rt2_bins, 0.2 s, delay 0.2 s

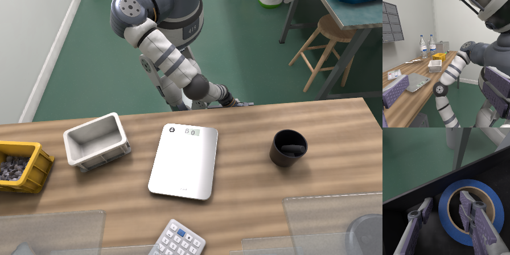R 373 42 33, 58 18 -79, 30 -95 0, 48. L 330 71 645, -41 -91 -7, -91 41 -4, 120. Camera 626 -557 978, -40 37 -84, 74 67 -6

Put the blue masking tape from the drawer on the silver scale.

0 128 128 128 128 128 128 238 128 128 128 128 128 128 0
